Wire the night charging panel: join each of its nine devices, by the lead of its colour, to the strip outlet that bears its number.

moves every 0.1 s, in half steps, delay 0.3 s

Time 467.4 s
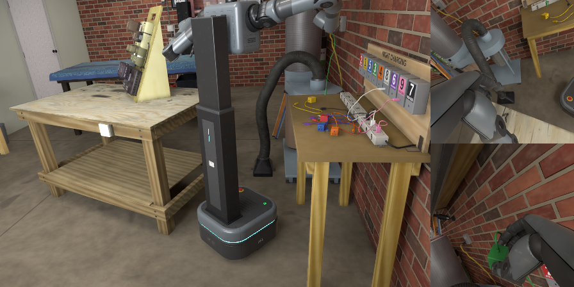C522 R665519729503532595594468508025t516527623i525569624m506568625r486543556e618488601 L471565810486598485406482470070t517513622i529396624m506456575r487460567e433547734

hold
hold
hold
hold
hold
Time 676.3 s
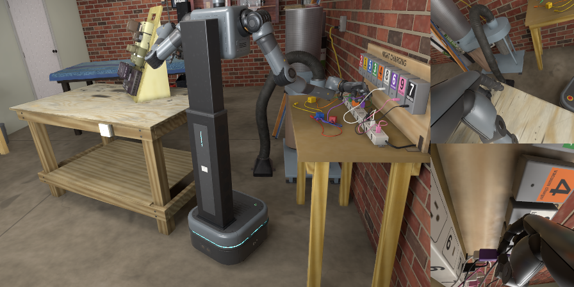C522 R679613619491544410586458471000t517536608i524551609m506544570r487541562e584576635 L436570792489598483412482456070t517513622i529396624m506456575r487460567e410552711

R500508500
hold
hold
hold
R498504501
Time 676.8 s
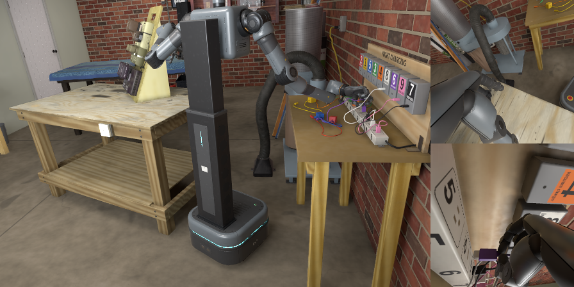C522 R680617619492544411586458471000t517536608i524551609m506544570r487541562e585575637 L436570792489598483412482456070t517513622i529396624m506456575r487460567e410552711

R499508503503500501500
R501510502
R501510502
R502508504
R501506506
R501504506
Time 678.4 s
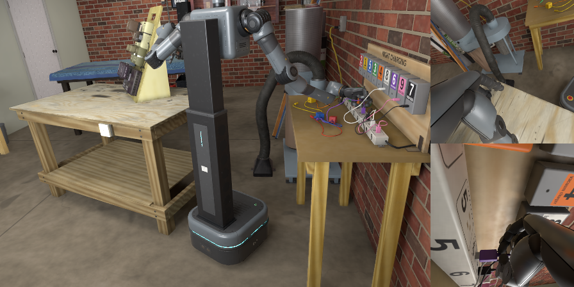C522 R680620621492545411586458471000t516537607i524551609m506544569r487541561e586575639 L436570792489598483412482456070t517513622i529396624m506456575r487460567e410552711

Rt503510495i499490494
hold
Rt503511495i499489493m500500499
R499510498
R501514497t503512494i499488492m500501499r500501499
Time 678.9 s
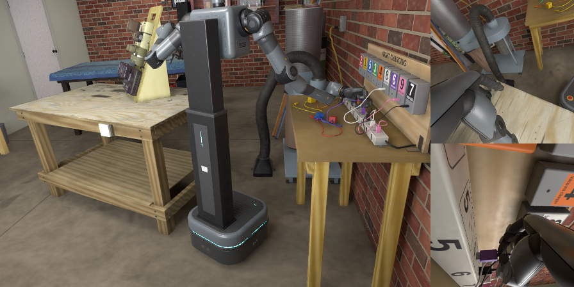C522 R680620621492545411586458471000t516537607i524551609m506544567r487541560e586575639 L436570792489598483412482456070t517513622i529396624m506456575r487460567e410552711

R500516496
R498518496t504513493i499487491m500500498r500501498
hold
Rt504514492i499485490m500500498
hold
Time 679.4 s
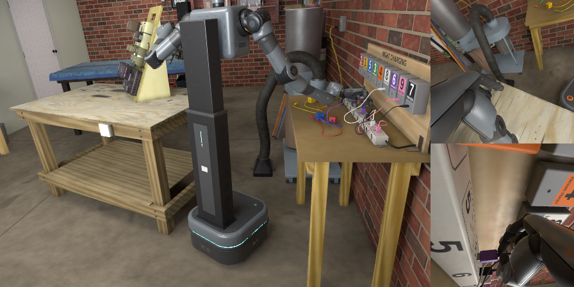C522 R681621621492545411586457471000t516538607i524551609m506545566r487542559e587575640 L435570792489598483412483456070t517513622i529396624m506456575r487460567e410552711

hold
hold
R496518495
R495520494t505516491i499483488r500500499
R493520495t505517490i499483487
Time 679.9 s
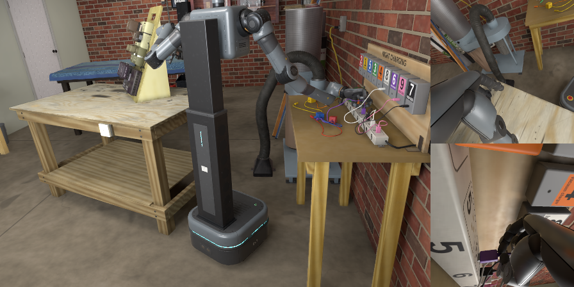C522 R681621621492545411586457471000t515538607i524551609m506545564r486542557e587575640 L435570792489598483412483456070t517513622i529396624m506456575r487460567e410552711

R493520495
hold
hold
hold
R495522494
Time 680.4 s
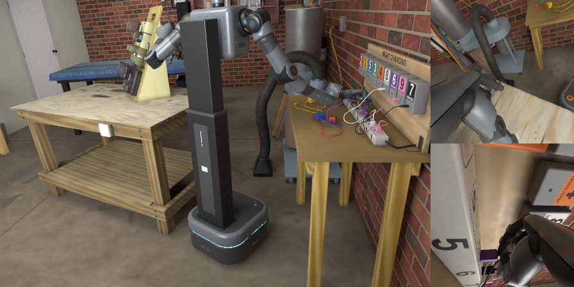C522 R680622621493545411585457471000t515539607i524551609m506545564r486542557e587575640 L435570792489598483412483456070t517513622i529396624m506456575r487460567e410552711

R492526493
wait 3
R495522494t505514492i499483489
R495520494500500504500t505512493i499484490
R496514495t504511494i499485491
R496510497501500502500i499486491
R496504497t504510494
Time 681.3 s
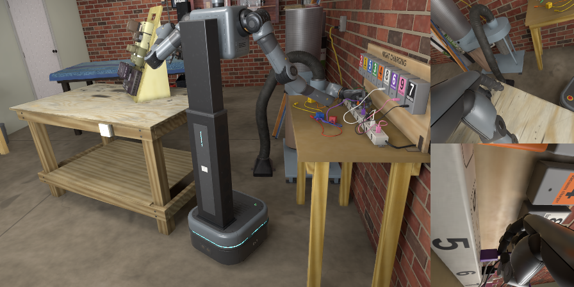C522 R680622621493545411585456471000t515540607i524552609m506545564r486542557e587575640 L435570792489598483412483456070t517513622i529396624m506456575r487460567e410552711

R497500499i499487492
R499496498500500500500t504510495
R498496501t504510495
R498496501
hold
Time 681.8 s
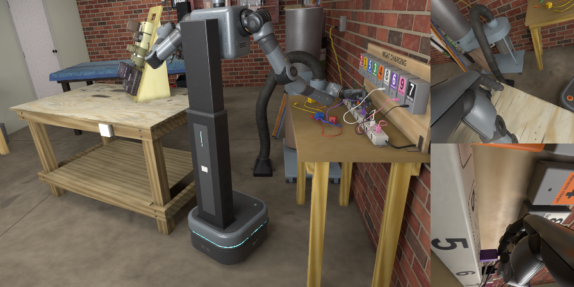C522 R680622621493546411585457471000t515539607i524551609m506545564r486542557e586575639 L436570792489598483412482456070t517513622i529396624m506456575r487460567e410552711

hold
Rt503508495i499491493r500500501
Rt502499498i500502497m500499504r500499504
Rt502489500i501514499m500500506r500500507
Rt502485502i502518500m500498508r500498508
Rt501485502i501516501m500500507r500499507
Rt501493500m500500505
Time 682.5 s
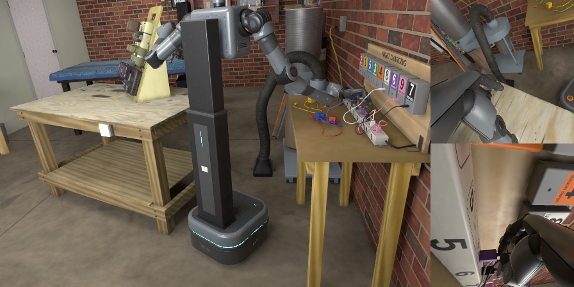C522 R680621621493546411585457471000t516538607i524552608m506544566r487542559e586575639 L436570792489598483412482456070t517513622i529396624m506456575r487460567e410552711

Rt500498499i500502500m500501503
hold
hold
hold
R499498503
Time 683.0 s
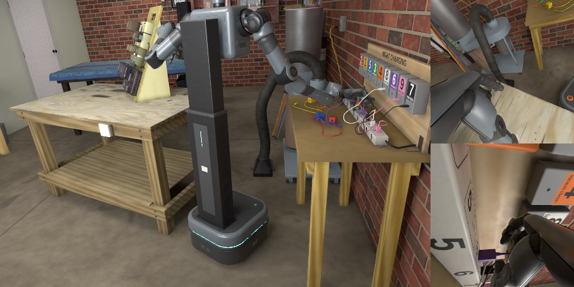C522 R680621621493546411585457471017t517523608i526569609m506544575r487541567e586575639 L436570792489598483412482456070t517513622i529396624m506456575r487460567e410552711

R501494506
R502488513
R502482521
R501478526
R502476528
R502478523
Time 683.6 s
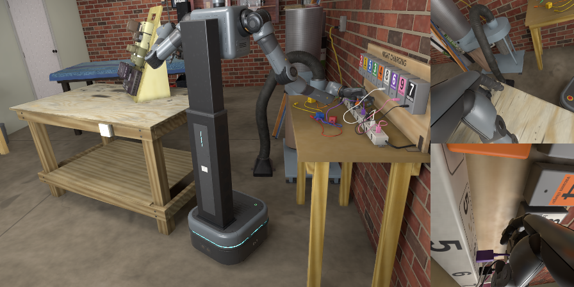C522 R680619623493546411585457471016t517524607i526569609m506544575r487541567e586575639 L436570792489598483412482456070t517513622i529396624m506456575r487460567e410552711

R502484517
R500492509
hold
R500500500
hold
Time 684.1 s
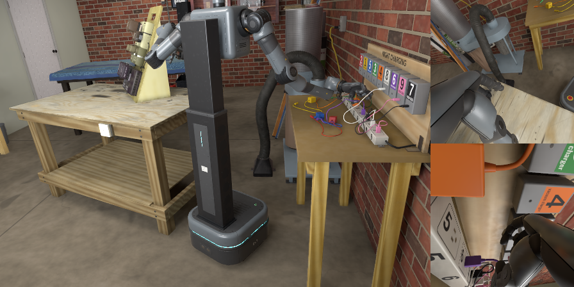C522 R680614629493546411585457471016t517524607i526569609m506544575r487541567e586575641 L436570792489598483412482456070t517513622i529396624m506456575r487460567e410552711

hold
R498494501
R495488503
R490478507502500499500
R485470510505500497500
R479460512511502495500
R470454512516504492500
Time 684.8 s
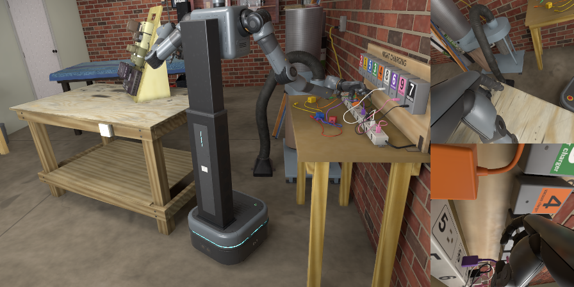C522 R680613630493546411585457471016t517524607i526569609m506544575r487541567e585575641 L436570792489598483412482456070t517513622i529396624m506456575r487460567e410552711

R465452510524506490500
R460456508533510486500
R456460506542512482500
R453464503548516479500
R452468501552520479500
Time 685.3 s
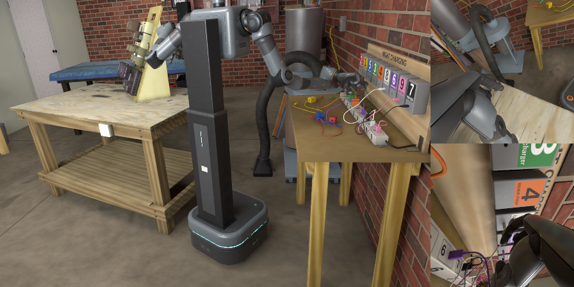C522 R673602633494558419582456463016t517524607i526569609m506544575r487541567e578578637 L436570792489598483412482456070t517513622i529396624m506456575r487460567e410552711

R450474498553524481500
R449484491551526482500
R451494486551530482500
R454504478550534485500
R453512472549536487500e462502509
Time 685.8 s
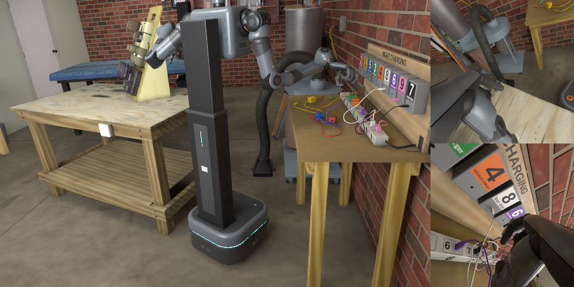C522 R659594635498591458564469430016t517524607i526569609m506544575r487541567e563583641 L436570792489598483412482456070t517513622i529396624m506456575r487460567e410552711

R454520469548538490500e465500479
R454524465547540491500e467500463
R457526465544540494500e468500471
R458524469541538498500e469498477
R464520475533534500500e473496482
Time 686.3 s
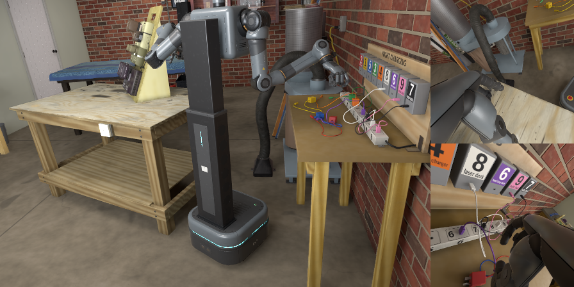C522 R648596630504600499537498407016t517524607i526569609m506544575r487541567e554583642 L436570792489598483412482456070t517513622i529396624m506456575r487460567e410552711

R470516479527528500500e477496484
R480510485518520500500e485498487
R487506491510512502500e490498489
R494504496504506500500e497500493
hold
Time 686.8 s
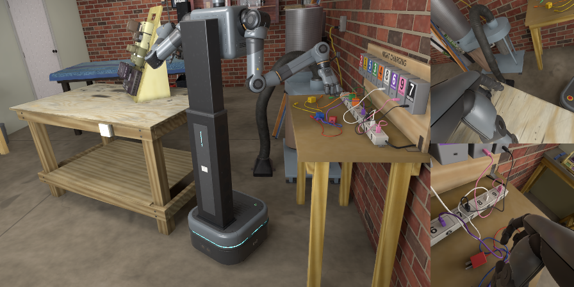C522 R638602624513594531506531405016t517524607i526569609m506544575r487541567e546582636 L436570792489598483412482456070t517513622i529396624m506456575r487460567e410552711

hold
hold
hold
R501504493501500502500t500503500i500498500
R500510487504502503500r500500499e500496482
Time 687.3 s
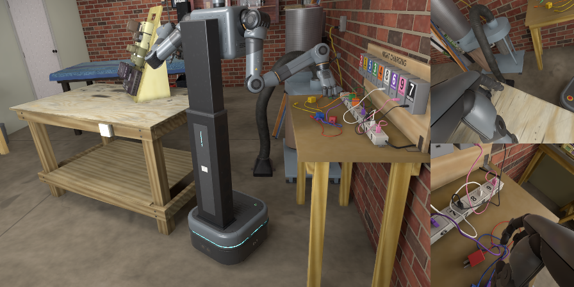C522 R636603623515593535500535406016t517524607i526569609m506544575r487541567e544582635 L436570792489598483412482456070t517513622i529396624m506456575r487460567e410552711

R500518478506506504500t501513496i499489495m500500498r500500497e498494468
R500526469506510504500t500503500i500497500m500499500r500499500e499492461
R501532457509512505500t501508497i499491497m500500499r500500499e500490453
R502536453510512506500t499495502i500503503m500500501r500500501e501486446
R500538458510512506500t501501499i500497499m500500499e500484449
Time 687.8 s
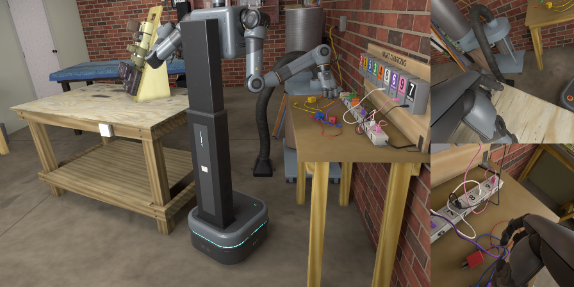C522 R636605620514592537497537407010t517528607i526565608m506544575r487541566e544582631 L436570792489598483412482456070t517513622i529396624m506456575r487460567e410552711

R500540462508510507500t499495502i500505502m500500501r500500501e500484458
R499544474506508504500e496486464
R499546485504504503500e493486468
R498544496501502502500e492486470
R500540504e491486473
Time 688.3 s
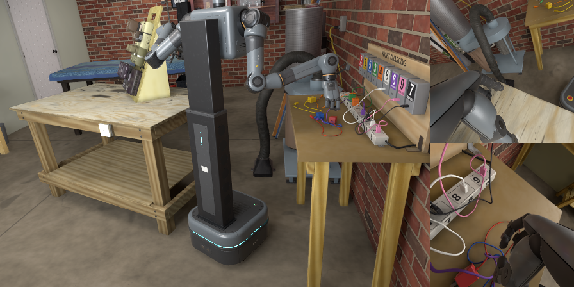C522 R636615610513590543485544412005t518531606i525561607m506544574r487540566e545578618 L436570792489598483412482456070t517513622i529396624m506456575r487460567e410552711

R498534510e492488475
R496528515e494488478
R497522517e495494489
R499518516
R497512512
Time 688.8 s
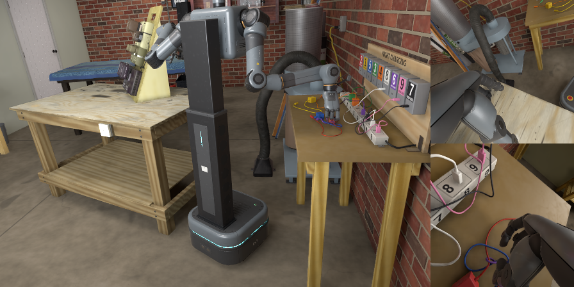C522 R636626609513589544483545413010t517528608i526565608m506544575r487540567e543575611 L436570792489598483412482456070t517513622i529396624m506456575r487460567e410552711

R499506507
hold
hold
R500500500
hold
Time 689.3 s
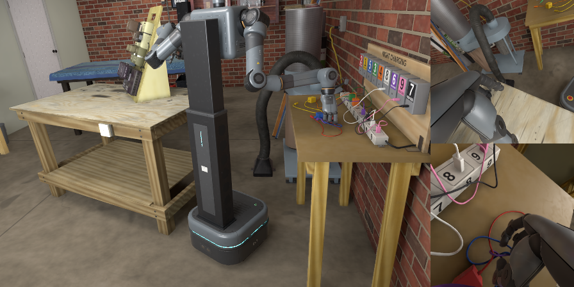C522 R635630612513589543483545412010t517528608i526565608m506544575r487540567e543574610 L436570792489598483412482456070t517513622i529396624m506456575r487460567e410552711

hold
R501502502
R501506502
R502510504
R503514505
R501516506
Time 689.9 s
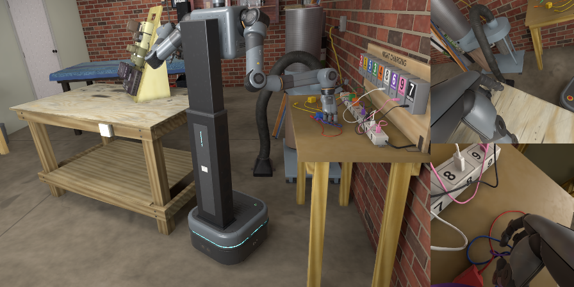C522 R636631613513589543483545412010t517528608i526565608m506544575r487540567e543574610 L436570792489598483412482456070t517513622i529396624m506456575r487460567e410552711

R501516506
R500512504e500498496
R499508503e499494489
R498506501e499494489
hold
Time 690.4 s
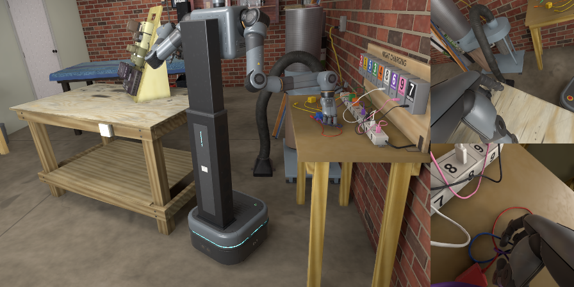C522 R636635614513589544483545413010t517528608i526565608m506544575r487540567e543575611 L436570792489598483412482456070t517513622i529396624m506456575r487460567e410552711

hold
hold
hold
hold
R501498502
hold
